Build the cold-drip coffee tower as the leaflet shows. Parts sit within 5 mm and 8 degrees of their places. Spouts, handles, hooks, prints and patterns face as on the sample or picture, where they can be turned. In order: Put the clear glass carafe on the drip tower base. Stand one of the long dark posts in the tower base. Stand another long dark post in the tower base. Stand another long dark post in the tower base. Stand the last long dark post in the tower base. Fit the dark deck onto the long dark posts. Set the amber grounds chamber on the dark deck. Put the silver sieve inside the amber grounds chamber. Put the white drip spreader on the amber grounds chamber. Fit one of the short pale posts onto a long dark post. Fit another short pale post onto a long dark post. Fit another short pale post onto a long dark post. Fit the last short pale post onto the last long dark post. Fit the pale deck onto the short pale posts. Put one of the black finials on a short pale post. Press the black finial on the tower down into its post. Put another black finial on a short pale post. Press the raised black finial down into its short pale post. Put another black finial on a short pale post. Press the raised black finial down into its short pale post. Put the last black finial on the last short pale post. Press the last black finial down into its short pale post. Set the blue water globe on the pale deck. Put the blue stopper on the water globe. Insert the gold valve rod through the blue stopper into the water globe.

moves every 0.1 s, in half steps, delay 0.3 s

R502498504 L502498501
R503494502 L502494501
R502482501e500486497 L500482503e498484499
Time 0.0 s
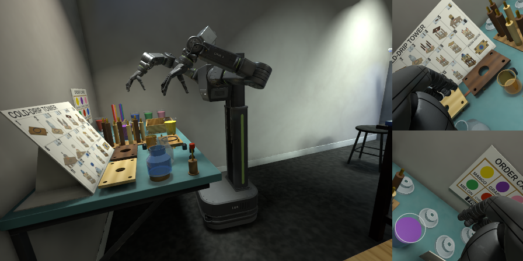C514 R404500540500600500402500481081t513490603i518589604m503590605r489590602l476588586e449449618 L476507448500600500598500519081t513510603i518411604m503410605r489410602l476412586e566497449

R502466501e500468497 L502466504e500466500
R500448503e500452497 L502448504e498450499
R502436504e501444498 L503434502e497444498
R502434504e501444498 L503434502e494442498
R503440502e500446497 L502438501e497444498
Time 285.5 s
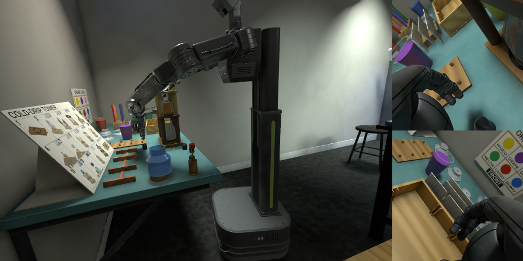C514 R441524597500600500415500448033t513517604i520562605m506562605r492534555l482533550e528459633 L427560468501600500536500407051t513493605i520429605m505429605r492467556l482467550e491482415

hold
L501512498500500503500t500495500i500505500m500505500
L501524498
L503538500m500505500
L503546500t500499500i500501500m500501500
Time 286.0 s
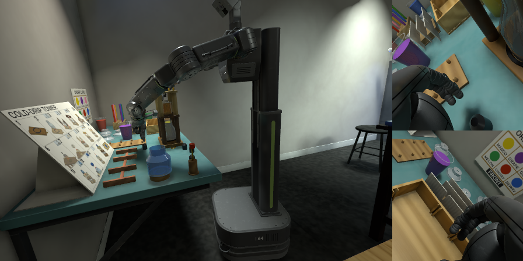C514 R441524597500600500415500448033t513517604i520562605m506562605r492534555l482533550e528459633 L427562468500600500536500407051t513493605i520429605m505429605r492467556l482467550e491483415

L503544500t500494499i500503499m500503499r500500499l500500499
L503538500t500499500i500502500m500501500l501500500
L504524498t500495500i500503500m500503500
Lt500501500i500500501m500500501
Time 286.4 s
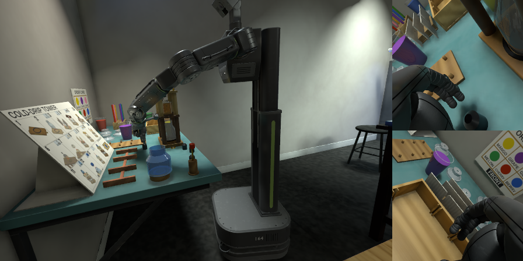C514 R441524597500600500415500448033t513517604i520562605m506562605r492534555l482533550e528459633 L427567468500600500536500407042t513488605i520434605m505434605r492467556l482467550e491487417

Li500499500
Lm500499500
hold
hold
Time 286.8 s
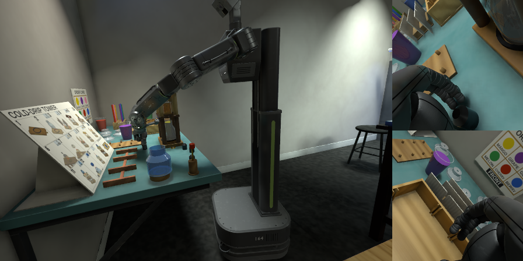C514 R441524597500600500415500448033t513517604i520562605m506562605r492534555l482533550e528459633 L427572468500600500536500407036t513485604i520436605m505436605r492467555l483467550e491491419

hold
hold
hold
L502498501
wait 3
Lt500497500i500503500m500503500
Lt500495500i500505500m500505500
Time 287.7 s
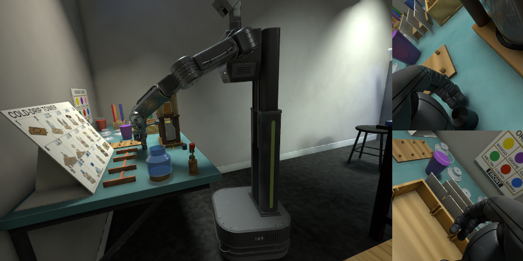C514 R441524597500600500415500448033t513517604i520562605m506562605r492534555l482533550e528459633 L427572468499600500536500407038t513486604i520435605m505436605r492467555l483467550e491491419

Lm500505500
Lt500496500i500505500m500505500
Lt500496500i500505500m500505500
Li500505500m500505500
Lt500496500i500505500m500505500
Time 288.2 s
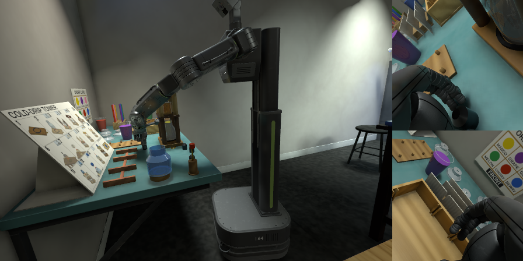C514 R441524597500600500415500448033t513517604i520562605m506562605r492534555l482533550e528459633 L427572468499600500536500407031t513483604i520439605m505440605r492467555l483467550e491491419

Lt500496500i500505500m500505500
Lt500499500i500505500m500506500
Lt500499500i500501500m500501500
Lt500491498i500503499m500503498l500500499
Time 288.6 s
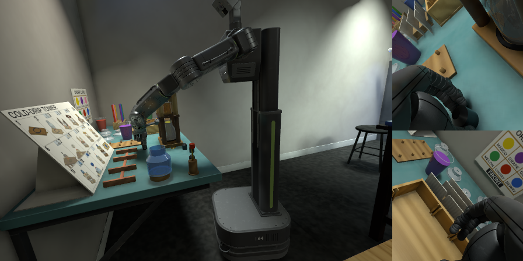C514 R441524597500600500415500448033t513517604i520562605m506562605r492534555l482533550e528459633 L427572468499600500536500407021t513479604i520445605m505445606r492467555l483467550e491491419

Lt501483496i499505498m500505497r500500498l500500498
L501496498t502480494i499507497m500508496
L501482498t502482494i499508497m500509496r500500497l500500498
L501460498t502482494i499509497m499511495l500500498e495470486
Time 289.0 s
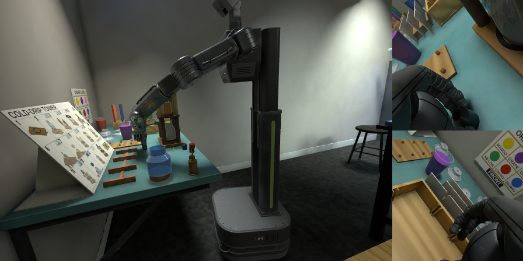C514 R441524597500600500415500448033t513517604i520562605m506562605r492534555l482533550e528459633 L427572468499600500536500407020t513479605i520447606m505447606r492467555l483467550e491491419

L503430500m499511496r500500498e495448474
L503402500r500500498l501500498e496432465
L504380498e500422460
L504366498501500498500r500500498l500499498e504416461
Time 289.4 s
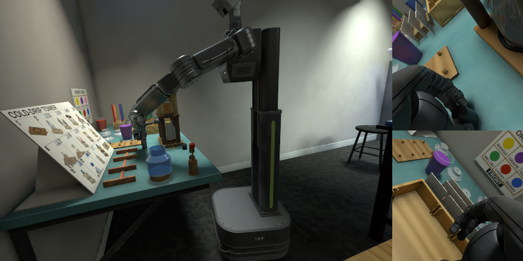C514 R441524597500600500415500448033t513517604i520562605m506562605r492534555l482533550e528459633 L427570468499600500536500407017t513476604i520447605m505447605r492467552l482467547e491489418

L504360498e505414466
L503358500
L503358500r500499498l500499498
L503358500
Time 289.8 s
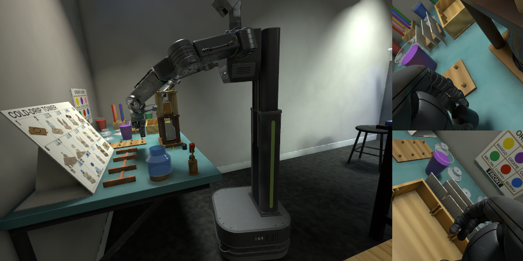C514 R441524597500600499415500448033t513517604i520562605m506562605r492534555l482533550e528459633 L427553468499600500536500407016t513476604i521447605m504448606r492467550l483467545e491477412

L506358505e511428486
L512358511e510430490
L525366526i498510497r499499499e509432494
L539378544e512432497
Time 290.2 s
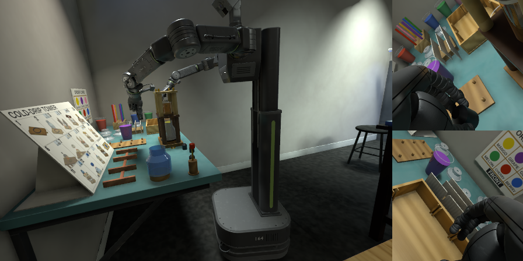C514 R441524597500600499415500448033t513517604i520562605m506562605r492534555l482533550e528459633 L427530468499600500536500407016t513476604i521447605m504448606r492466548l482465543e493464407

L556396565
L570414580
L579432592
L584442598m500509496r500499500
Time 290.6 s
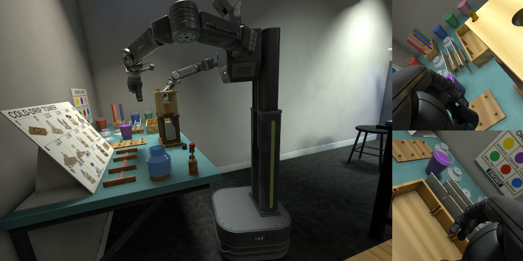C514 R441524597500600500415500448033t513517604i520562605m506562605r492534555l482533550e528459633 L430509472499600500536500407016t513477604i521448605m504448606r491465547l482465543e495453405

L584446601e493442532
L586448602e492436541
L587450600501500498500e491434548
L586452599e491436556
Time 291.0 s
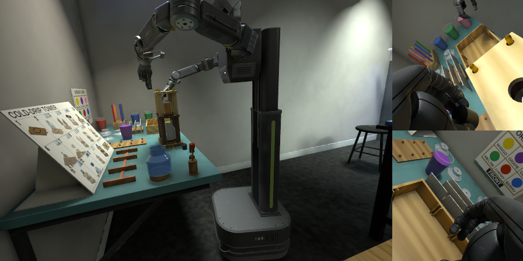C514 R441524597500600500415500448033t513517604i520562605m506562605r492534555l482533550e528460633 L441496486499600500536500407016t513477604i521448605m504448606r491465547l482465543e495443407

L584456595e493440560
L577466588e493448560
L559490564e493466550
L537512538
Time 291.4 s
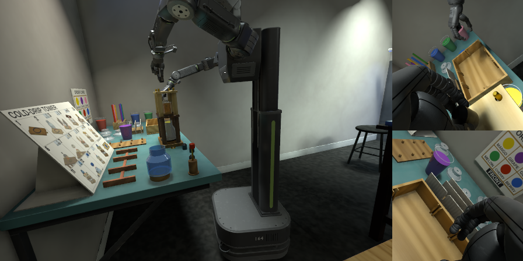C514 R441524597500600500415500448033t513517604i520562605m506562605r492534555l482533550e528459633 L454488502499600500536500407016t513477604i521448605m504448606r491464547l482465543e494432414

L520518517
hold
hold
hold
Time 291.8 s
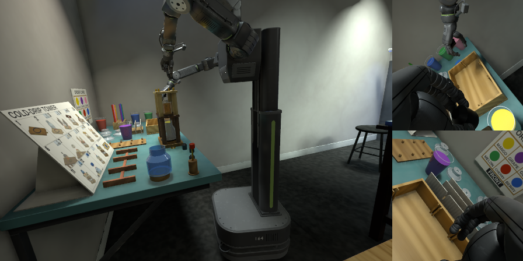C514 R441524597500600499415500448033t513517604i520562605m506562605r492534555l482533550e528460633 L464485515500600500536500407016t513477604i521448605m504448606r491464547l482465543e493425423

hold
hold
hold
L501500496
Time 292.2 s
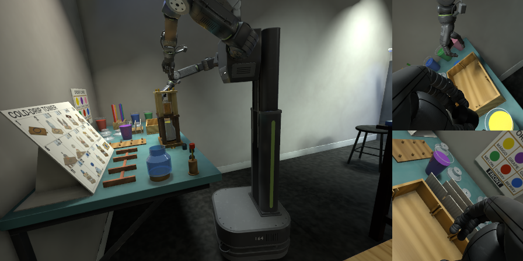C514 R441524597500600499415500448033t513517604i520562605m506562605r492534555l482533550e528460633 L465487515500600500536500407016t513477604i521448605m504448606r491464547l482465543e493425423

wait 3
B500499501
B501494510
B503483527
L502500501 B505472544
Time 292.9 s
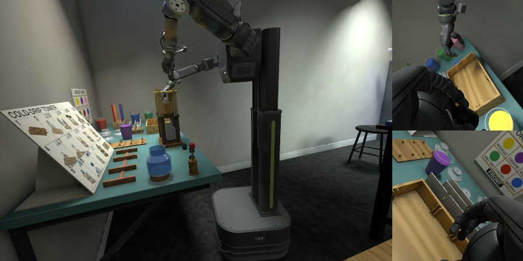C514 R441524597500600500415500448033t513517604i520562605m506562605r492534555l482533550e528460633 L465487515500600500536500407016t513477604i521448605m504448606r491464547l482465543e493426423

B506465555
B507462559
B507464557
B506471547
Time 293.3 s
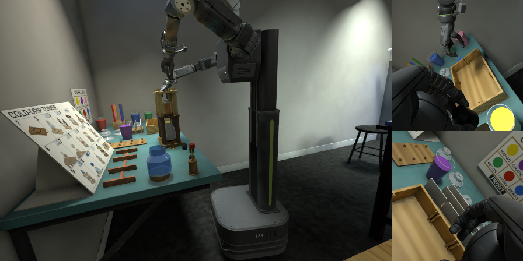C514 R431524592500600500420500440033t513517604i520562605m506562605r492534555l482533550e511460638 L463487513500600501545501411016t513477604i521448605m504448606r491464547l482465543e501426425

B503482530
B501493512
hold
hold
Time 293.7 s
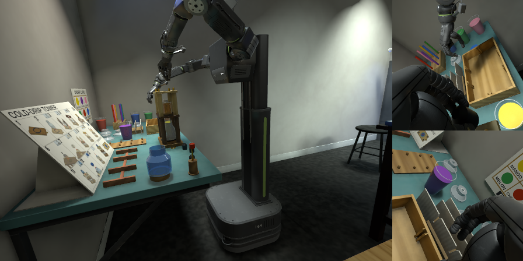C514 R415524585500600499430500428033t513517604i520562605m506562605r492534555l482533550e490459641 L459487512500600500558500419016t513477604i521448605m504448606r491464547l482465543e510426429

hold
hold
hold
hold
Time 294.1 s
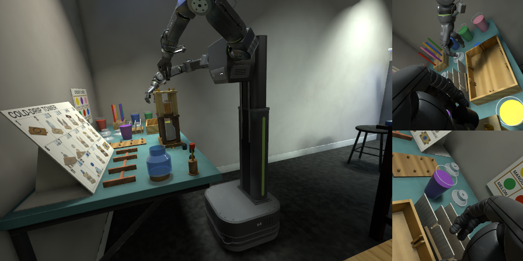C514 R415524583500600500431500428033t513517604i520562605m506562605r492534555l482533550e490459641 L460487510500600500559501419016t513477604i521448605m504448606r491464547l482465543e511426429

hold
L504496498
L503484500
L503470500500502500500
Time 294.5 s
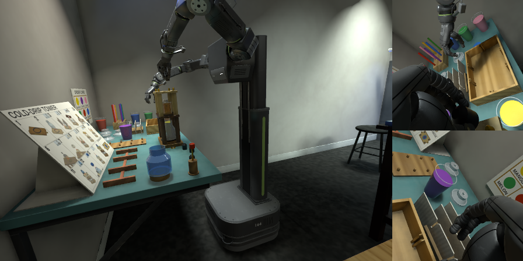C514 R415524584500600499431500428033t513517604i520562605m506562605r492534555l482533550e490460641 L459487511500600500559500419016t513477604i521448605m504448606r491464547l482465543e510426429

L498466499500510500500
L497474498500518500500
L497514498500518500500
L500554497e481530498
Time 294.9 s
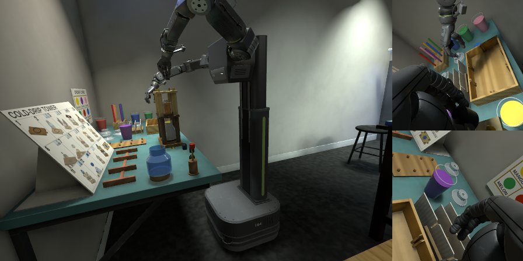C514 R415524584500600499431500428033t513517604i520562605m506562605r492534555l482533550e490460641 L459484511500600500559500419016t513477604i521448605m504448606r491464547l482465543e511425429

L501568498e482526501
L504560498e486520502
L504538498i497511496m501510495e492512501
hold
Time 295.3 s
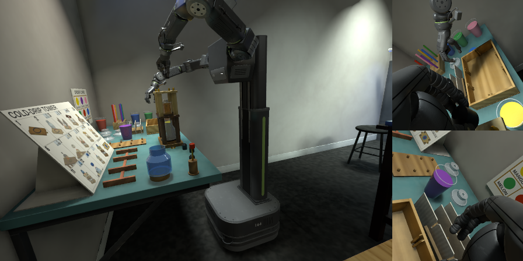C514 R415524583500600499431500428033t513517604i520562605m506562605r492534555l482533550e490460641 L459486511500600500552500415016t513477604i521448605m504448606r491464547l482465543e509429428

hold
Li498509497m499508496
L503500500
hold
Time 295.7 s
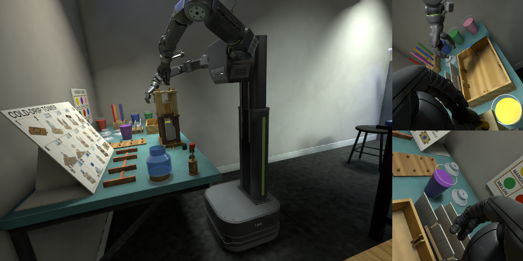C514 R415524584500600499431500428033t513517604i520562605m506562605r492534555l482533550e490459641 L459493511500600500551500414017t513477604i519448605m506448605r491464547l482465543e507431428

Lt502478493i499510497m500510496
L507506500502500504500t503473489i499513495m500513494
L513514502504500505500t503472489i499514495
L514520501
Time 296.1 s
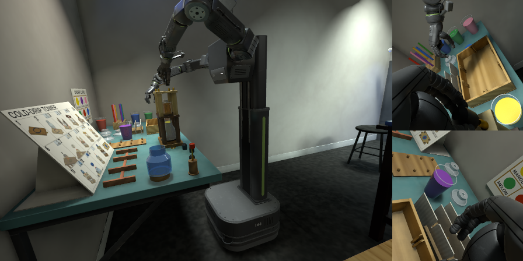C514 R415524584500600499431500428033t513517604i520562605m506562605r492534555l482533550e490459641 L459494511500600500551500414017t513477604i519448605m505448605r491464547l482465543e507431429

L510524500
L506526499
L503528500
L503520500
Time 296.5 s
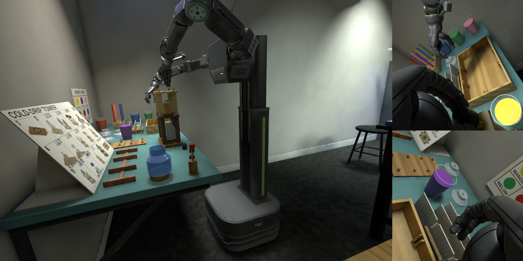C514 R415524583500600499431500428033t513517604i520562605m506562605r492534555l482533550e490459641 L460496511498600501551502414016t513477604i520448605m507448605r491464547l482465543e508431428

hold
hold
hold
hold
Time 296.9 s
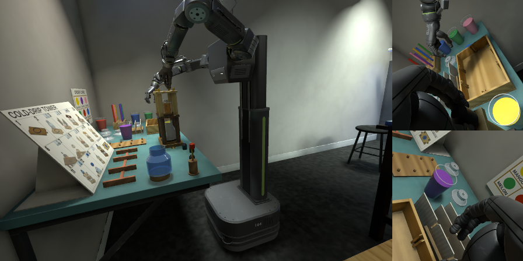C514 R415524584500600499431499428033t513517604i520562605m506562605r492534555l482533550e490459641 L460499511497600502551503414016t513477604i520449605m507448605r491464547l482465543e507432428

L502510497504500498500t505471488i497514494
L501510496506500495500
L502510494510500493500
L500512493513500492500
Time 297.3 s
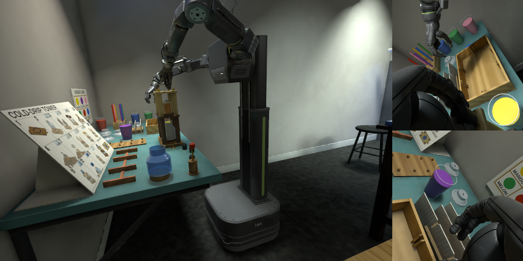C514 R415524584500600499431500428033t513517604i520562605m506562605r492534555l482533550e489459641 L460499511497600502551503414016t513477604i520449605m507448605r491464547l482465543e507433428

L500518493510500493500
L501524496
L502526497
L504526498
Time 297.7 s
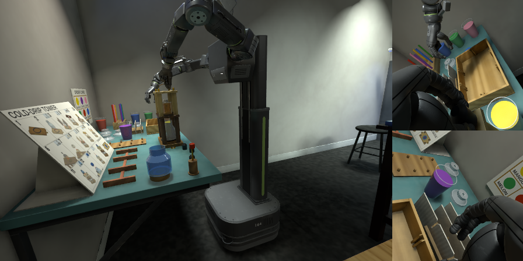C514 R415524584500600499431499428033t513517604i520562605m506562605r492534555l482533550e489459641 L460499511500600506551505414016t513477604i520449605m507448605r491464547l482465543e507436426

hold
Lt501470487m498513495
Lt501475489i498514495m498512495
hold
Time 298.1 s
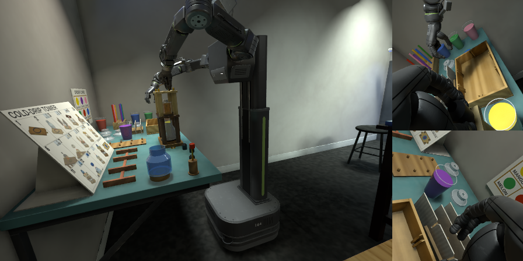C514 R415524584500600499431499428033t513517604i520562605m506562605r492534555l482533550e489459641 L460502511502600509551507415016t516477604i520449605m507449604r491464547l482465543e506438425

hold
hold
Lt500482493i498510496m499510496
Lt500494498i499503499m500503499
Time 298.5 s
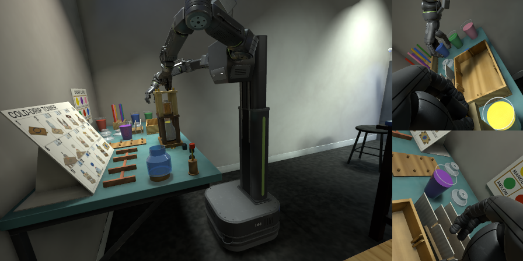C514 R415524584500600499431500428033t513517604i520562605m506562605r492534555l482533550e490459641 L460503511502600509551506414008t516471603i520451604m506451604r491464547l482465543e506439425

Lt500501500i500499500m500499500
Lt500501500i500499500
Lt500502500i500498500m500498500
Lt500503500i500498500m500498500
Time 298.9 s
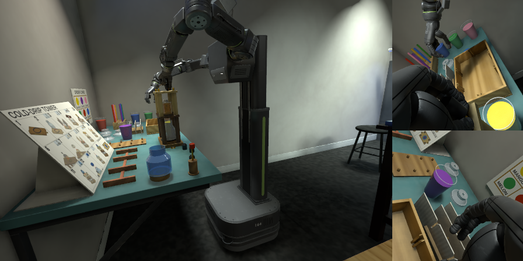C514 R415524584500600499431500428033t513517604i520562605m506562605r492534555l482533550e490459641 L460503511502600509551506414008t515471603i520451605m506451604r491464547l482465543e506439425

Lt499507501i500494500m500492501r500500501l500500501
Lt498516502i500488500m500485501r500502503l501502502
Lt497523502i500485501m500478501r500501505l500502504
Lt497526501m499480500r500501503l500501503
L502506497t497525500i500494500m499493500r500500502l500500502
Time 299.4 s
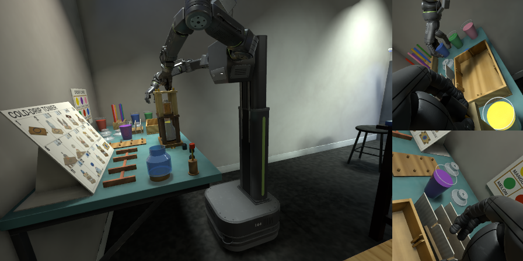C514 R415524583500600499431500428033t513517604i520562605m506562605r492534555l482533550e490459641 L460503511502600509551507415013t516473602i520447605m506448604r491464547l482465543e506439425

Lt497523499m499502500r500500502l500500501
L502508494t498520499m500505500l500500501
L500506493496498502500m500504500l500500501
L498504493492498504500r500500502l501500501e496480515
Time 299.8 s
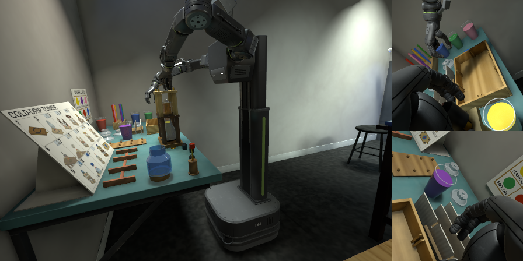C514 R415524584500600499431499428033t513517604i520562605m506562605r492534555l482533550e490459641 L460503512502600509551506414045t513487603i520432606m505426605r492466551l482467547e506439426

L496502492489498504500l501500501
L495500494486500505500t499503500r500500502l501500501
L496498495t500498500l500500501
Lt501488501l500500502
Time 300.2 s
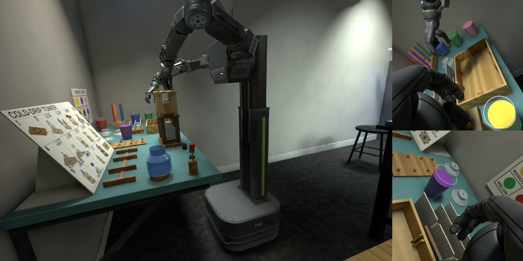C514 R415524584500600499431500428033t513517604i520562605m506562605r492534555l482533550e489459641 L459503511502600506552504415057t512501603i520432605m505431605r492466553l482467548e506437427

L501496498t501487501
Lt501489501
hold
hold
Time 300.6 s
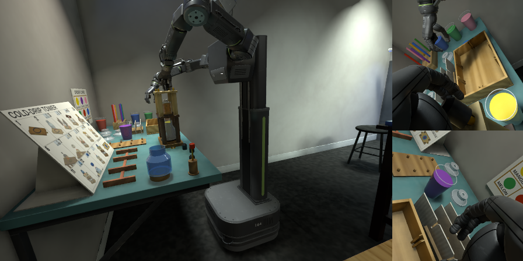C514 R415524583500600499431500428033t513517604i520562605m506562605r492534555l482533550e490460641 L458503510500600501552500415057t511501603i520432605m505431605r492466555l482467549e505434429

L503496500498498496500t500498500i500503500m500502500
L503492500493498492500t500496500i500505500m500505500
L503486502488500486500t500495500i500505500
L502480504486500479500t500495500i500504500m500504500
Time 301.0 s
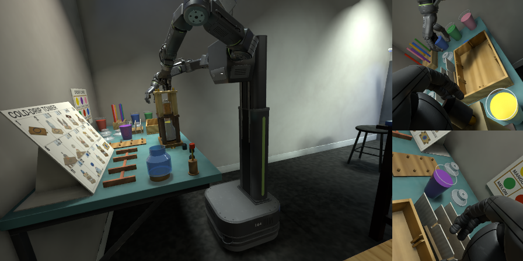C514 R415524583500600499431500428033t513517604i520562605m506562605r492534555l482533550e490460641 L458503510500600500552500415046t512490604i520432605m505431605r492466555l482467550e505434429

L502478507484500475500t501500500i500501500m500500501
L504476505482500474500t501493499i499504499m500504499r500500499l500500499
L504480505486500479500t500499500i500501500m500501500r500501500l501500500
L505484504489500484500t500493499i500503500m500504499
